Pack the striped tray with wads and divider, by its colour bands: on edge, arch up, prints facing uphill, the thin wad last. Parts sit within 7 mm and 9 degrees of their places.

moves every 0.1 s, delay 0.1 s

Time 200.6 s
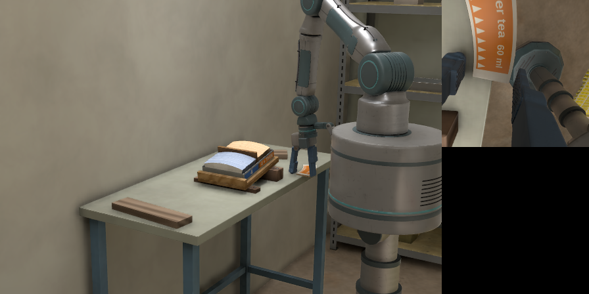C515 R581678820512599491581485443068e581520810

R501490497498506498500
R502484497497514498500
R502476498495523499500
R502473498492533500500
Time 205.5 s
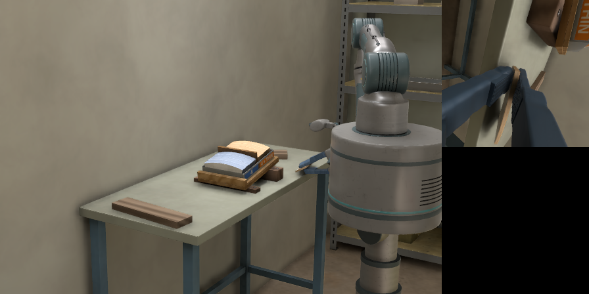C515 R572672827419549533458413526006e627549830

hold
hold
hold
R498493498497501499500
R494486499494502498500
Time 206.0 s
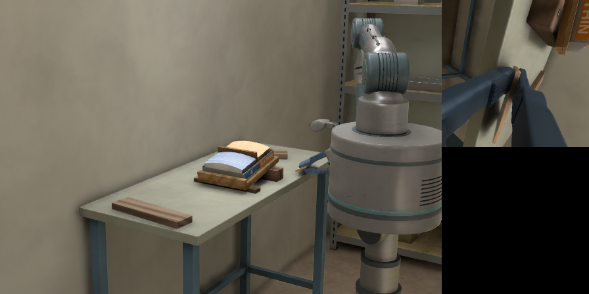C515 R572672827420549534458413526005e627549830

R487476500488504496500
R479470501481508493500
R469467503474516491500
R462468504471524489500
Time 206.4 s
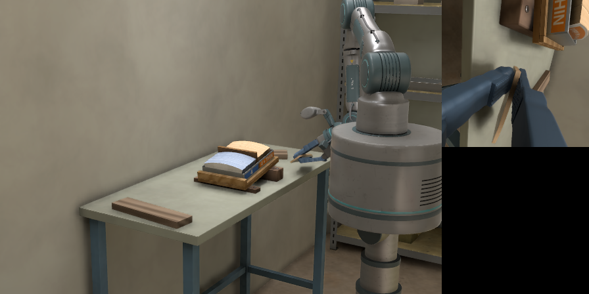C515 R566662828427562528455425549005e616532825

R458470504471532490500
R457470505472539491500
R457469506475543494500
R458469506479543496500
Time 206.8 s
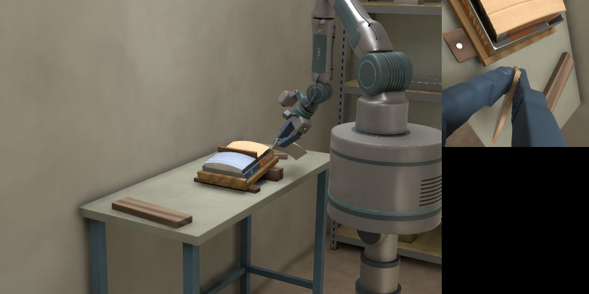C515 R548650830451583527483460590005e589504802

R465474504486533494500
R473480504492520491500
R476483502495513490500
R474481502495514489500
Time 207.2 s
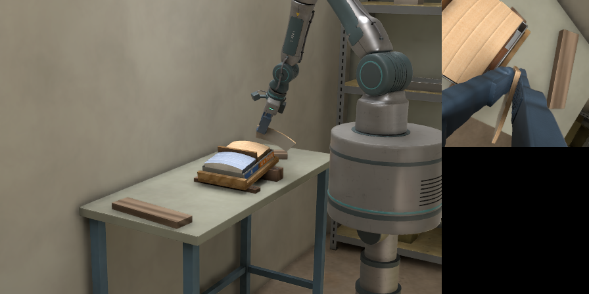C515 R534640832472592528519477595005e579494784

R467475504495519487500
R466474504495521490500
R472480501495521497500
R484487500497516503500
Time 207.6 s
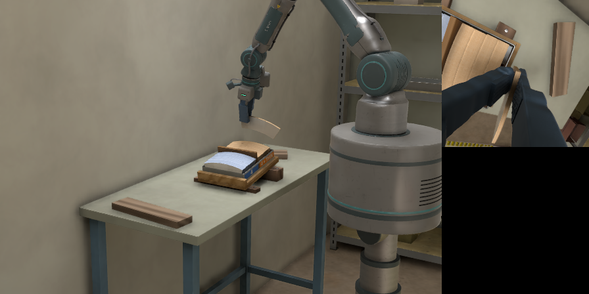C515 R520631834493597525542480589005e571494777

R494494500499508503500
hold
hold
hold
hold
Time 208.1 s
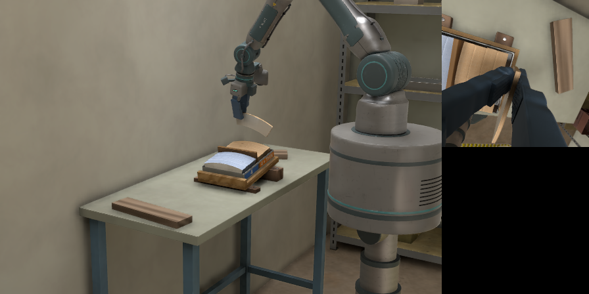C515 R517629834493597524552482584005e569494776

hold
R503498500
hold
R503499500
hold
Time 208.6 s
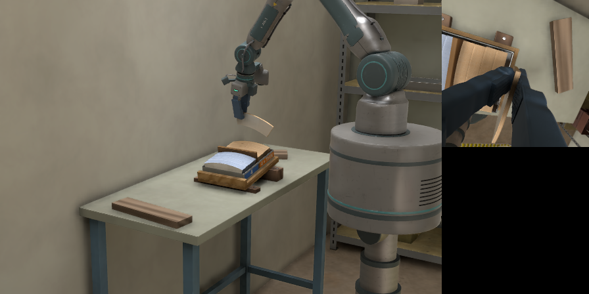C515 R518629834493597524552483584005e570494776

hold
R500502499
R500506499
R499512499500501499500
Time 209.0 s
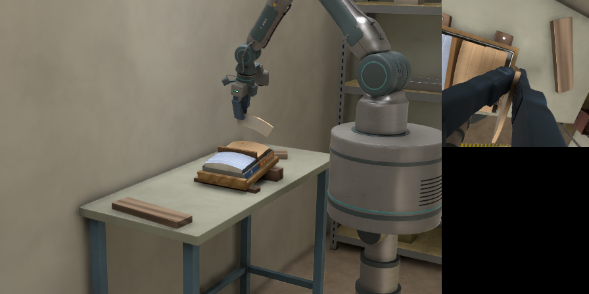C515 R518630834493597524552482584005e569494776

R498517498
R498518498
R500516498
R501513499
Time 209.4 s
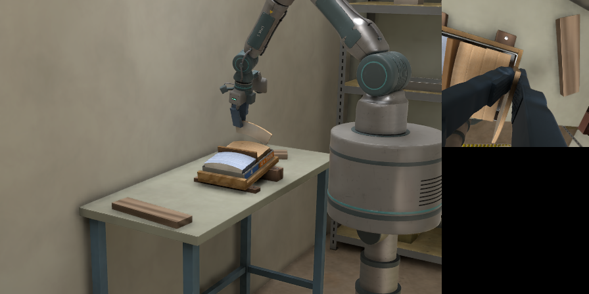C515 R517637833495597524552482583005e566499779

R502513500
R502513501
R502513502
R502513502
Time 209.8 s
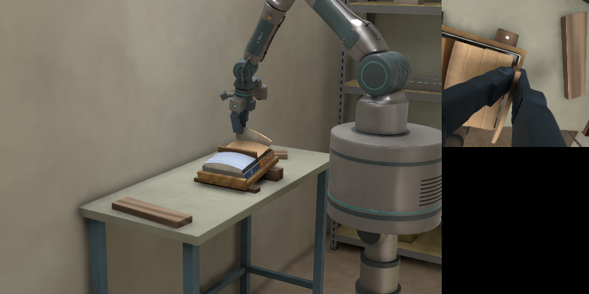C515 R517644834495597524552482583005e563502781

R502513501
R502510500
R502506500
hold
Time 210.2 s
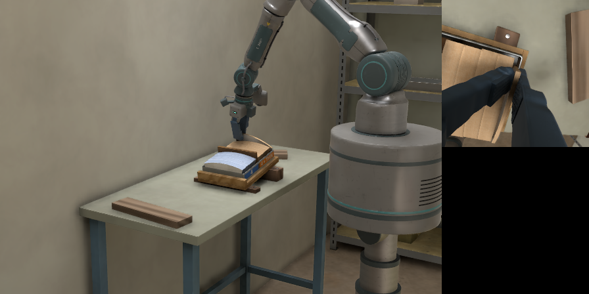C515 R517649834494597524552482583005e561506783

hold
hold
R501499500
R501499500500500500510
R501499500500500500507
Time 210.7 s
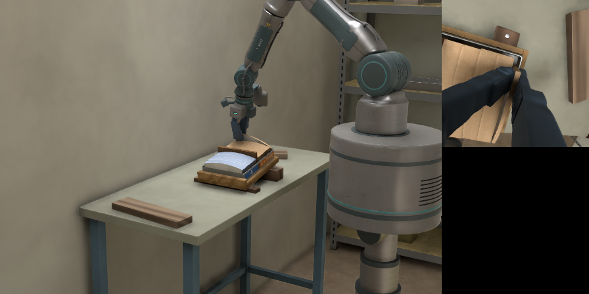C515 R517649835494597524552482583005e561506784

R501499499
hold
R501498499
R500493498
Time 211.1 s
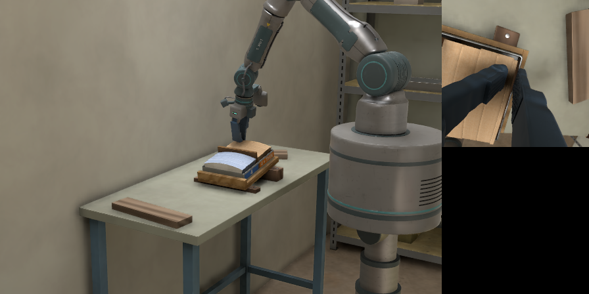C515 R517649835495597524552482583013e561506784

R500487497
R500480496
R499477497
R499484498
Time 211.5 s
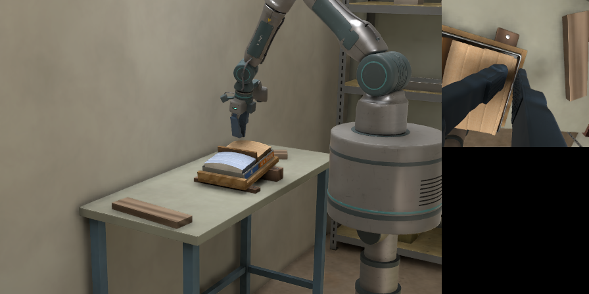C515 R517643834494597524552482583013e562503782

R500493499
hold
hold
R503494499500500500540
